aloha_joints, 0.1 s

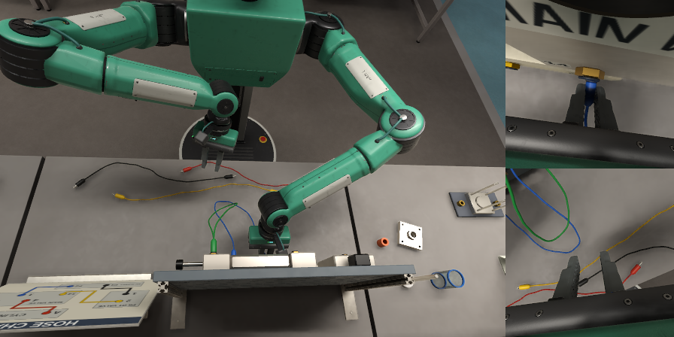R joints 117 27 -109 130 -98 81 -63, 462 -87 204, 41 -11 -91, -26 -97 0, 28. L joints 98 21 -115 89 -109 60 -103, 700 79 68, 43 0 -90, 0 -100 0, 13. Torso joints 588. Base. Camera 829 -72 939, -44 13 -89, 3 99 13
[1.706, 0.374, -2.012, 1.558, -1.900, 1.039, -1.799, 0.11, 2.045, 0.472, -1.901, 2.266, -1.709, 1.416, -1.102, 0.25, 0.588, 0.000, 0.000, 0.000]

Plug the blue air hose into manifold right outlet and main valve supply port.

[1.698, 0.367, -2.015, 1.525, -1.939, 1.012, -1.795, 0.00, 2.042, 0.474, -1.903, 2.260, -1.710, 1.413, -1.109, 0.25, 0.588, 0.000, 0.000, 0.000]
